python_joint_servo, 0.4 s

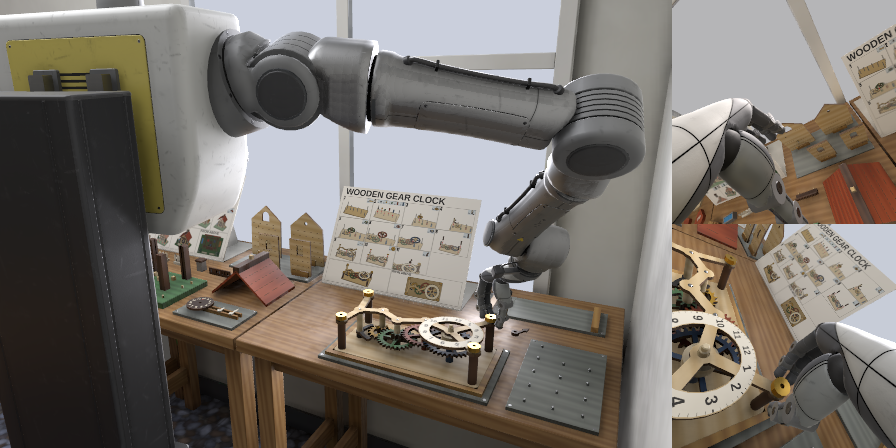R joints 18 83 -60 103 89 -10 -22, 486 -499 92, 4 3 -100, 82 57 5, 30, tips 15 28 134, 25 73 135, 7 73 135, -11 43 71. L joints 80 66 -88 123 47 -65 88, 649 201 370, 0 0 -100, -100 0 0, 104, tips 9 10 133, 25 -112 135, 6 -113 135, -11 -113 131. Torso joints 910. Base. Camera -565 -525 607, 90 32 -29, 33 -94 -2
right.servo_j([0.306, 1.446, -1.053, 1.789, 1.547, -0.181, -0.381])
right.gripper.move(0.030)
right.move_thumb(0.015, 0.028, 0.134)
right.move_index(0.025, 0.073, 0.135)
right.move_middle(0.007, 0.073, 0.135)
right.move_ring(-0.011, 0.043, 0.071)
left.servo_j([1.393, 1.158, -1.544, 2.142, 0.816, -1.141, 1.529])
left.gripper.move(0.104)
left.move_thumb(0.009, 0.010, 0.133)
left.move_index(0.025, -0.112, 0.135)
left.move_middle(0.006, -0.113, 0.135)
left.move_ring(-0.011, -0.113, 0.131)
torso.move(0.910)
base.move(0.000, 0.000, 0.000)

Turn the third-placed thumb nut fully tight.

right.servo_j([0.256, 1.375, -0.815, 1.653, 2.035, -0.507, -1.063])
right.move_index(0.025, 0.074, 0.136)
right.move_middle(0.007, 0.074, 0.136)
left.servo_j([1.390, 1.157, -1.545, 2.142, 0.812, -1.140, 1.531])
torso.move(0.911)
